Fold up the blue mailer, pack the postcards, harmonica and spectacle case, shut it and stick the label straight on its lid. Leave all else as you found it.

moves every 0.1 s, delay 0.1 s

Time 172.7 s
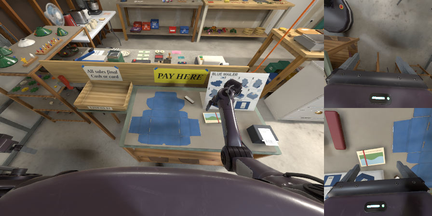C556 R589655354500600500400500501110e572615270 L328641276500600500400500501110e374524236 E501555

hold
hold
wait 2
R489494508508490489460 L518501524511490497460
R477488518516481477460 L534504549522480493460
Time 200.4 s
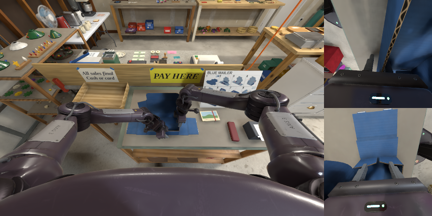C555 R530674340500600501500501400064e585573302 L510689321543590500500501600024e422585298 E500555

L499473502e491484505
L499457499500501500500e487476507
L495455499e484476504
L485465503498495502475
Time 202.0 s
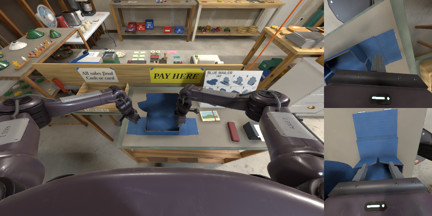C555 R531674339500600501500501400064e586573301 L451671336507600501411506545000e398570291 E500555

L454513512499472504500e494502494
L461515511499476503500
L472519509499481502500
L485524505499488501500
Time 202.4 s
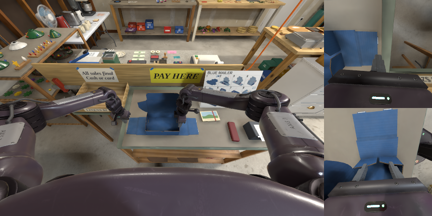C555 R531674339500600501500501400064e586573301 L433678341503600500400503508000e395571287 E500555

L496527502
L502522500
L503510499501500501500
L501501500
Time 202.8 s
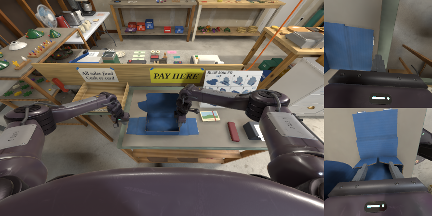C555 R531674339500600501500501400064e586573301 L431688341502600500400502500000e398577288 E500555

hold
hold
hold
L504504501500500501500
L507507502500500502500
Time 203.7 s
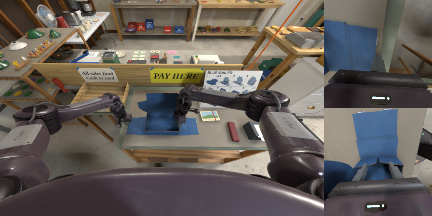C555 R531674339500600501500501400063e586573301 L433690342503600499400503500000e399579288 E500555

L509488500501501470500e481498484
L511487500500500469500
L515486500500500469500
L519484500500501470500
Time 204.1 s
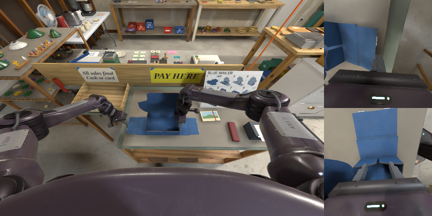C555 R531674340500600501500501400064e587573301 L435686342545589499411545500000e394579282 E500555

L524482501501501475500
L529482501501500481500
L532488500500500487500
L531498500500501493532
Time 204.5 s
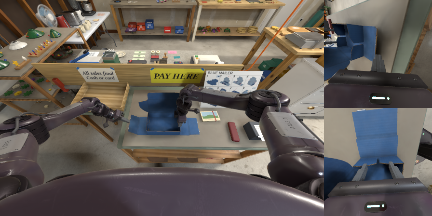C555 R531674340500600501500501400064e587573301 L443678343572570500430572500000e394582281 E500555

L529507501503501497500
L524507501506500498540
L525500501509500497540
L526490503511500498540
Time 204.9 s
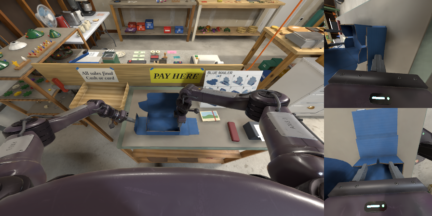C555 R530673339500600501500501400064e586573301 L452680343575566502434575504000e395585280 E500555

L528484504510500499536
L528484503508500501527e494497496
L531487501505499505500
L533490499502498509500
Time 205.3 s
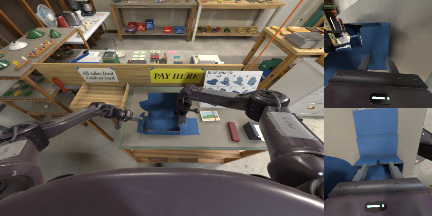C555 R531673340500600501500501400064e587573301 L464673345574566513433573515051e391584275 E500555

L534495498500497515500
L531501497499496521500
L526509495499496525500
L520518494500495527509
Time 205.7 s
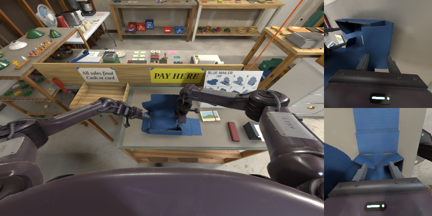C555 R532674340501600500500500400064e586573301 L473670346556581518417555512051e393583279 E500555

L516526494503493527500e535509526
L514531495508493525500e536513521
L510534495513494519500e527517509
L500543493516495516463e517520499
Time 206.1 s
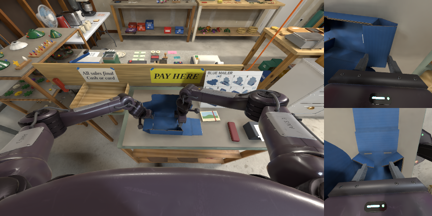C555 R532674340501600500500500400064e586573302 L477673348517594530401516505057e405584290 E500555

R503502504499500500500 L502503504497501499500e500499501 B500500500
Le502497504
L502504508
hold
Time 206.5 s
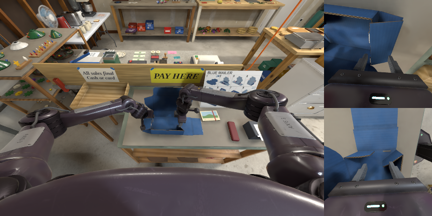C556 R531674339501600498501498400065e585573300 L477673347514593535401514504050e404584288 E500555

L498497494500500502514
hold
hold
hold
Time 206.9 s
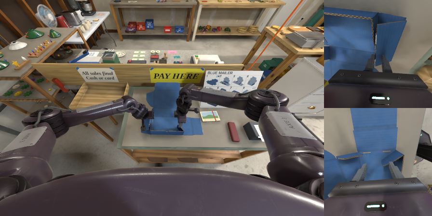C556 R531674339501600499501499400064e585573301 L477672347512593535401512504020e404584289 E500555

hold
L500500500
hold
hold
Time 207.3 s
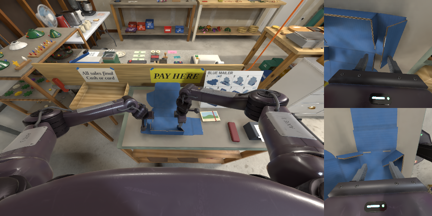C556 R531674339501600499501499400064e585573300 L476673346512593535401511504057e404584288 E500555

hold
hold
L500498499
L499487497500500500497
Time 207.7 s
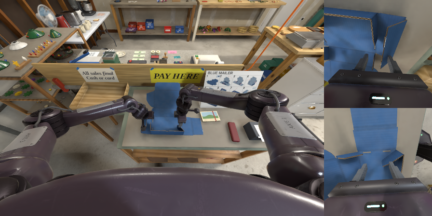C556 R531674339501600499501499400064e585573301 L476673347512593535401511504057e404584288 E500555

L500476493500501500500
L506477489500509500500
L513485487500520500488
L520494484500528501500
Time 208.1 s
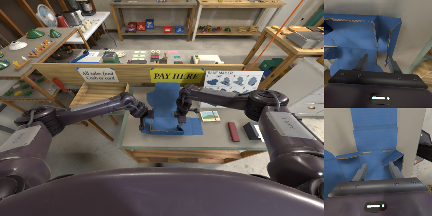C556 R531674339501600499501499400064e585573301 L478664343516593534402511514051e401581288 E500555

L524500482500534501500e506493508
L526502481500536501500
L526502480500536501500
L528503479501537501500
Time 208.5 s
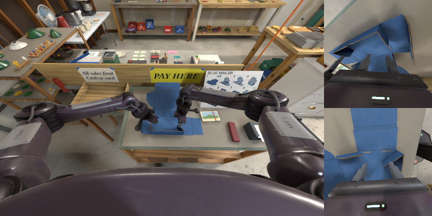C556 R531674339501600499501499400064e585573301 L489664335529593522421510561045e402578290 E500555

L529504480504536500500
L531505479505536498500
L532506479505536497500e518499511
L530505481506534497500e520497512
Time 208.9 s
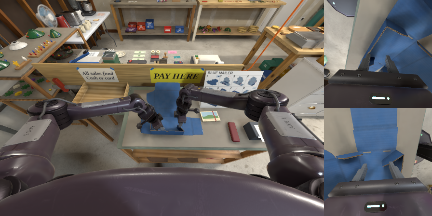C556 R531674339501600499501499400064e585573301 L502666327538592508466506594045e408578294 E500555

L526504483506530498500
L515502489503518499500
L505501495
L500500499500501499500
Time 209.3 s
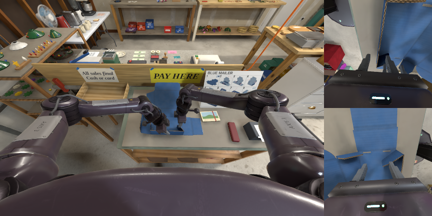C556 R531674339500600499500499400064e585573300 L511668321542591499501500600045e416578298 E500555

hold
hold
hold
L506515499
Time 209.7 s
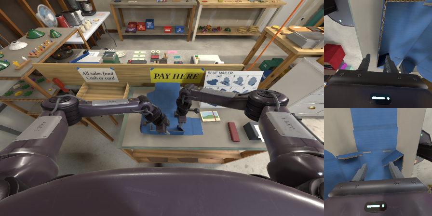C556 R531674339501600499501499400064e585573300 L511668321543590499502500600045e416578298 E500555

L511530500501499501471
L512533500
L511530500
L510527500
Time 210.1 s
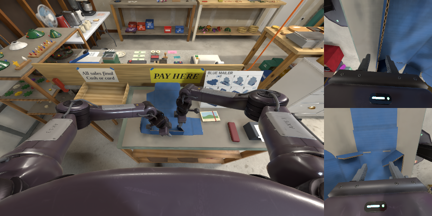C556 R531674339500600499501499400064e585573300 L515680321542591500501500600044e422583298 E500555

L508523500
L504514500
hold
hold
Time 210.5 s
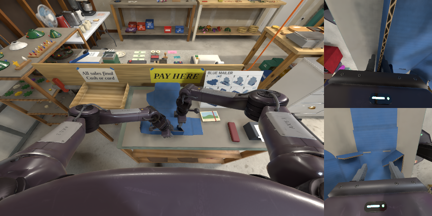C556 R531674339500600499500499400064e585573300 L518689322542591500501500600016e428589297 E500555

L499499499500500500484
hold
hold
hold
hold
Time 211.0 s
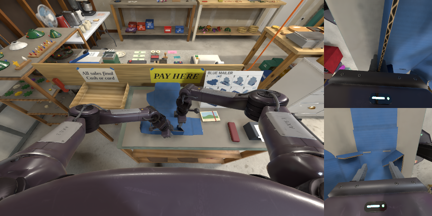C556 R531674339500600499500499400064e585573301 L518689321542591500502500600003e428589297 E500555

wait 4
L500502500
R500500499 L500505500
R500488499 L500506500
R501477502501500500516
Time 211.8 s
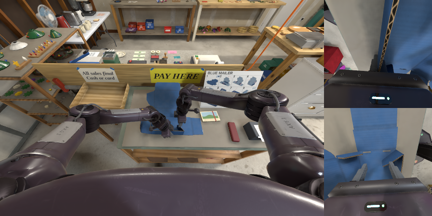C556 R531674339500600499501499400064e585573301 L519689322542591500502500600003e429589298 E500555

R506476514
R511482526500501500500
R516487536
R517491540500501500500
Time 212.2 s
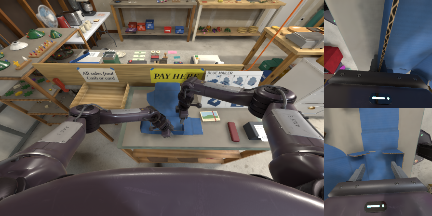C555 R534665345501600500500500400080e586569302 L519689322542591500502499600003e429589298 E500555

R514500531500501500500
R510509519
R505518507
R502522499
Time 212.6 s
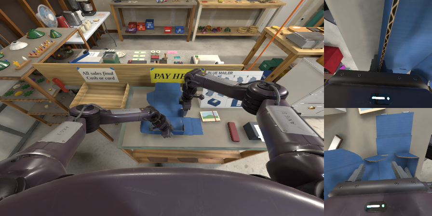C556 R539665359500600500499500400080e580568304 L519689322542591499502500600003e429589298 E500555

R500515497
R500505499
hold
hold
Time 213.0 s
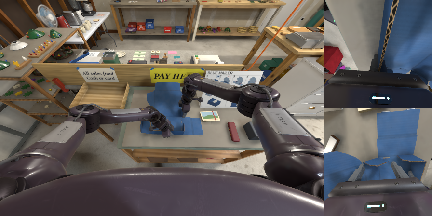C556 R540671359501600500499500400080e579571304 L519689322542591500502500600003e429589298 E500555

hold
hold
hold
R500500501
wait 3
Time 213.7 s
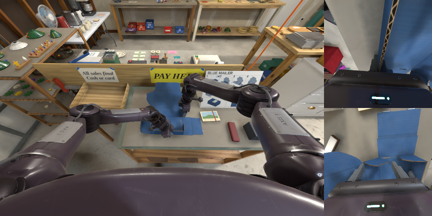C556 R540671359501600500499500400080e578571304 L519689322542591500502500600003e429589298 E500555

R500503497500501500500
R500506494
R500507493
R500506494500500501500
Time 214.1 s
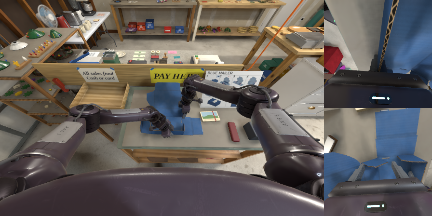C556 R540673357501600500498500400080e579572304 L519689322542591500502500600003e429589298 E500555

R500503496
R501501496
R500498491
R500496484
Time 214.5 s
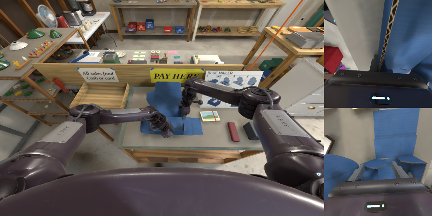C556 R540674356500600500498500400080e580573303 L519689322542591499502500600003e429589298 E500555

R500496479
R500499477e512498496
R500502476 Le504500501
R500505477498500500484
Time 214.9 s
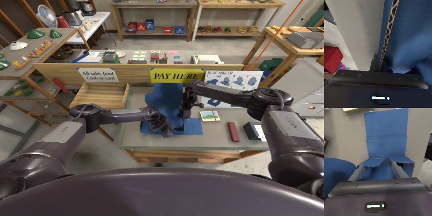C555 R539672348500600501498501400080e587571301 L518688322542591500502500600003e429589298 E500555

R501507481
R501508485499500500500
R501508491
R501507496
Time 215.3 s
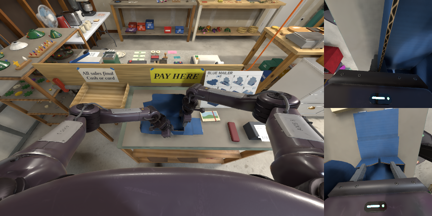C555 R539674341499600500498500400065e591572299 L518689323542591499502500600003e430588299 E500555

R501508499
R501509499
hold
hold
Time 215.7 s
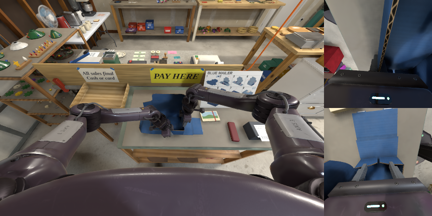C555 R539674341500600500498500400065e591573299 L519689323542591498502501600003e430588299 E500555

hold
L500506500501499500522
hold
hold
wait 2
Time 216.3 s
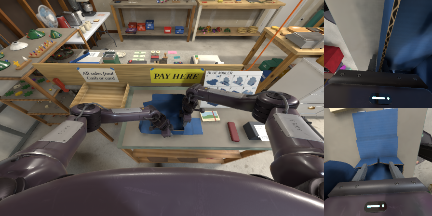C555 R539674341500600500498500400064e591573299 L518689323542591498502501600018e430588299 E500555

hold
L500492501
L500470500
L497454499500499500475
